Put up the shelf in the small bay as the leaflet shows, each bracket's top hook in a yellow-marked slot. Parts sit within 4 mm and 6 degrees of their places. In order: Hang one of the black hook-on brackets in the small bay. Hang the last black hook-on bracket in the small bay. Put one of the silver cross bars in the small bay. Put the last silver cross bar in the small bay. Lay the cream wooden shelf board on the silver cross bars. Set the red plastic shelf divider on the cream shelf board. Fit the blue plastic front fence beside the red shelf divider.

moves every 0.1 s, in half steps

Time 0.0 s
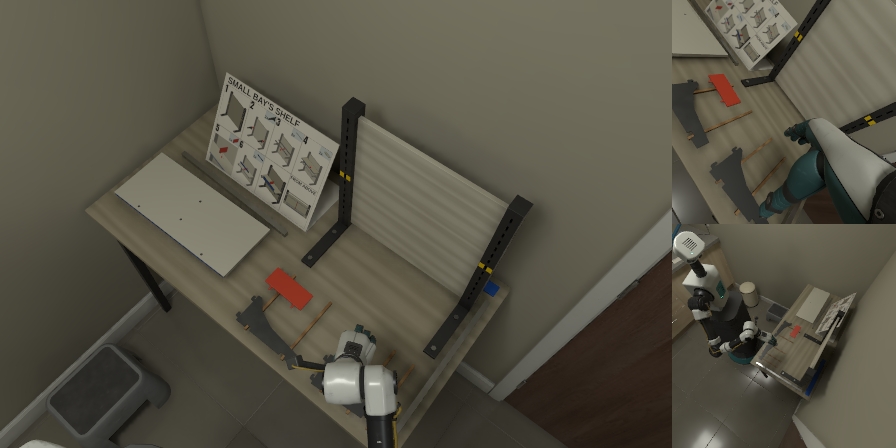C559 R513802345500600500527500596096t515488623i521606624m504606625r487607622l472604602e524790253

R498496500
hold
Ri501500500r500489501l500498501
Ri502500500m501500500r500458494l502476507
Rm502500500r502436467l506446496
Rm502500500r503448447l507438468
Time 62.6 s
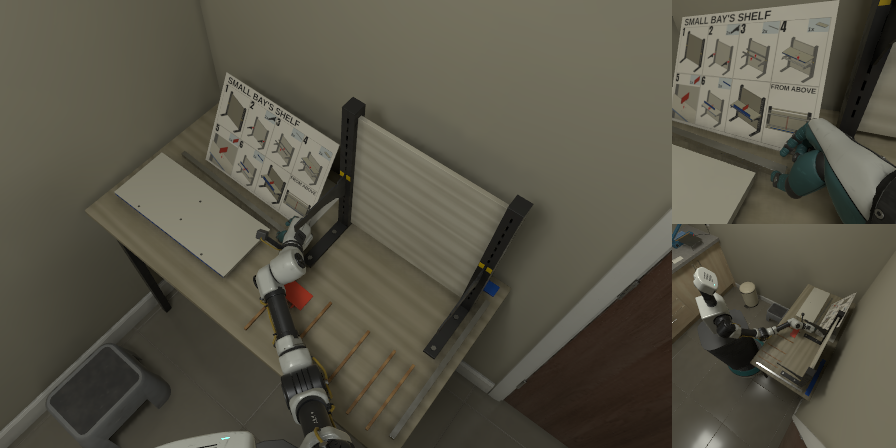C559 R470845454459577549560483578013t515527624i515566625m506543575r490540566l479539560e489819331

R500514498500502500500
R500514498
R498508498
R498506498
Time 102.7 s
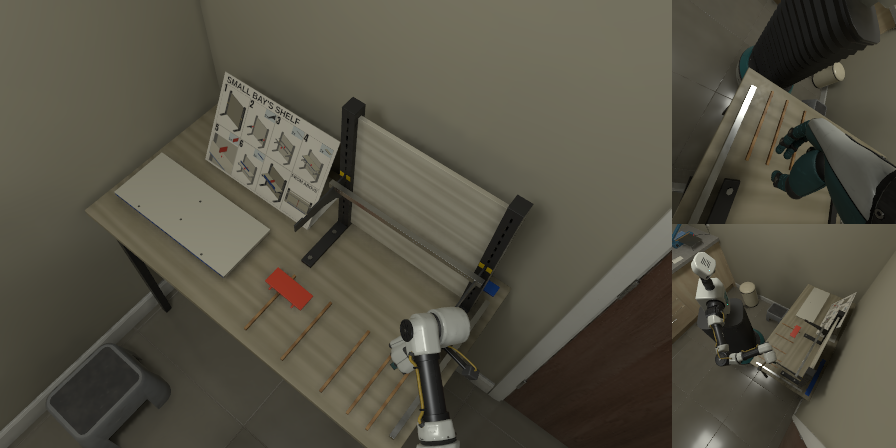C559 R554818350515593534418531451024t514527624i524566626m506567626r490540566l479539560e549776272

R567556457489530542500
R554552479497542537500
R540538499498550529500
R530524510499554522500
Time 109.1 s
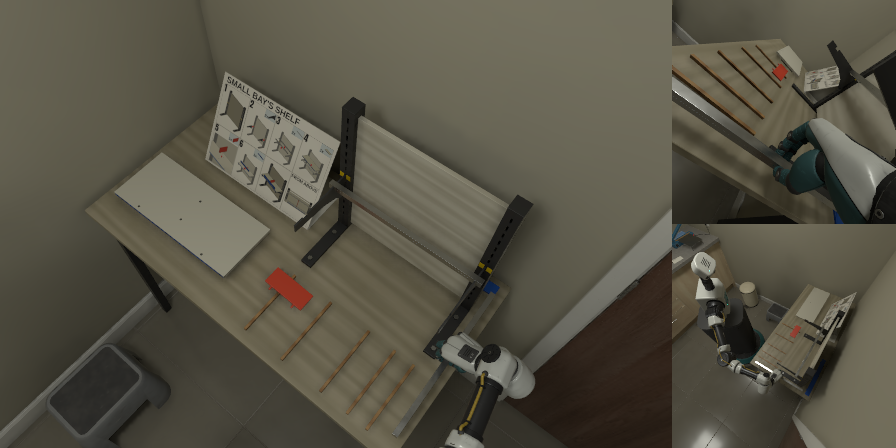C559 R577836355496598520423484562010t514534624i523559625m507559625r490543556l478542551e547781273

R525462491
R519466492
hold
R498494496
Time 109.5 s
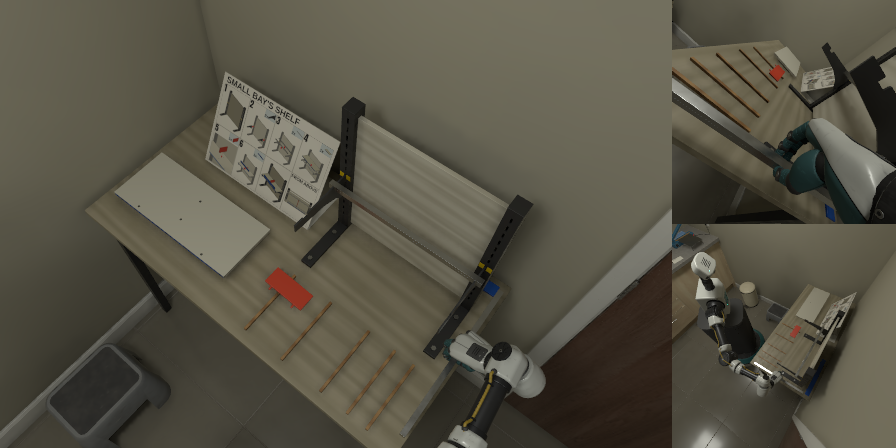C559 R580832355496598520423484562010t514534624i523559625m507559625r490543556l478542551e547780276

hold
hold
hold
B500503496
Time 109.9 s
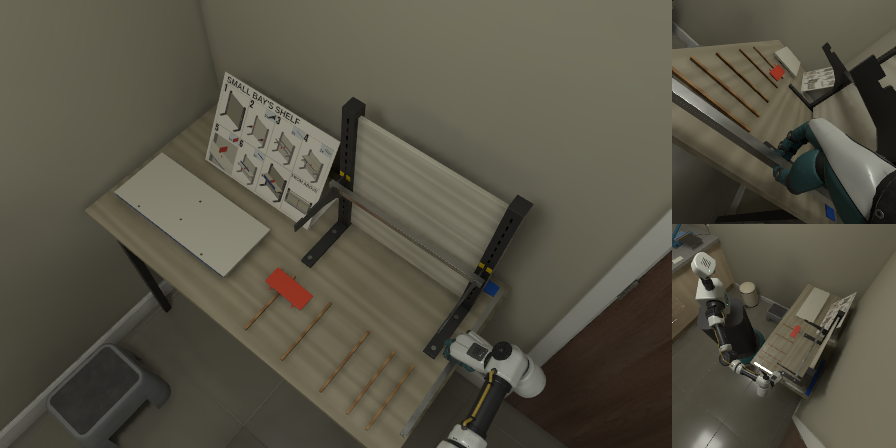C559 R581832355496598520423484562010t514534624i523559625m507559625r490543556l478542551e547780277

B502512485
B505525470
B508538455
B510549442
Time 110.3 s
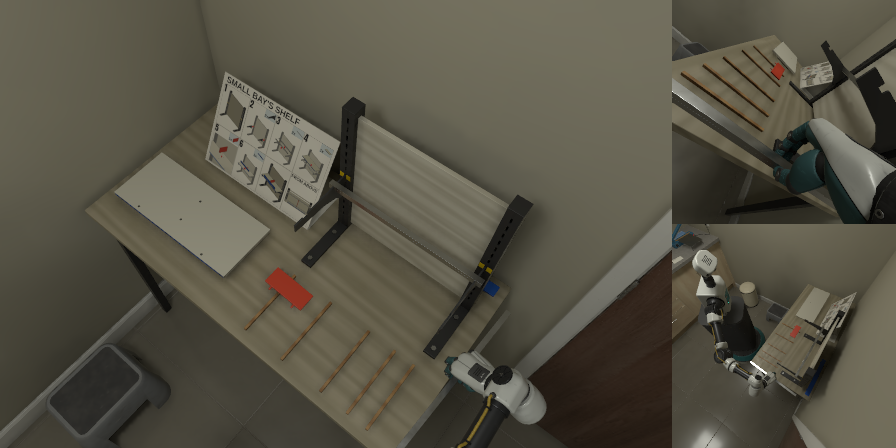C559 R579832341498598520430484569010t514534624i523559625m507559625r490543556l478542551e540780268

R487488494 B512556433
B513560428
B513560428
B512555434
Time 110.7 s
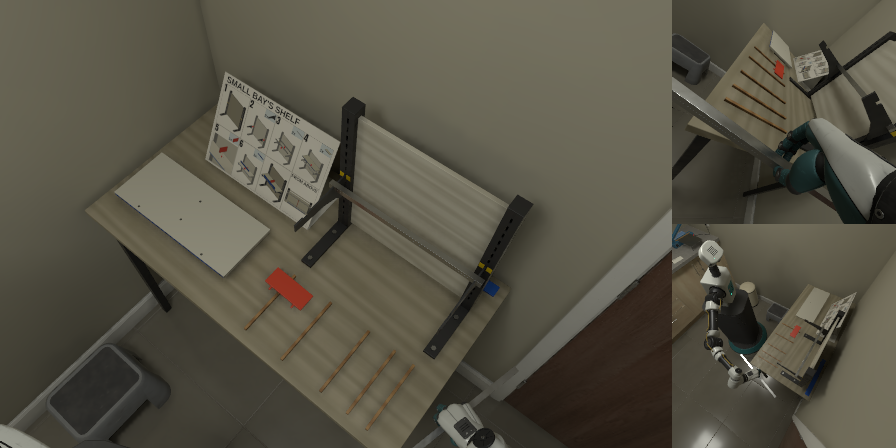C559 R569831312503598521446484582010t514534624i523559625m507559625r490543556l478542551e517780249

B511548442
B508538453
R500500500 B505526467
B502513484
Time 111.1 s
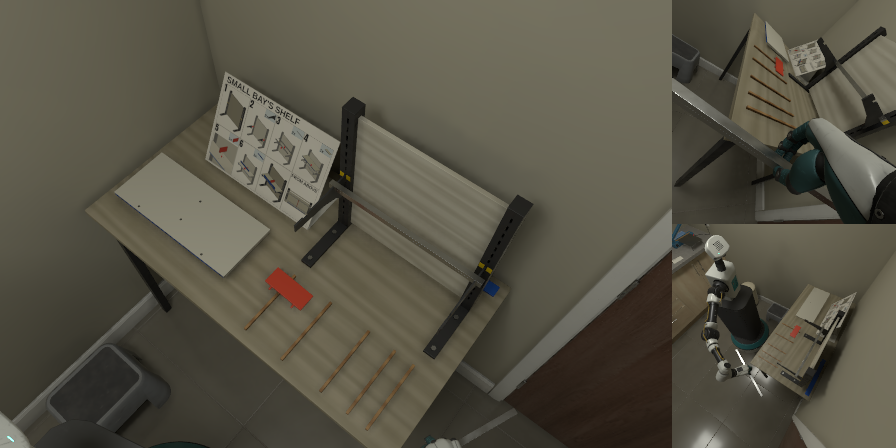C559 R562831297505598520456484588010t514534624i523559625m507559625r490543556l478542551e499780241

hold
hold
hold
hold
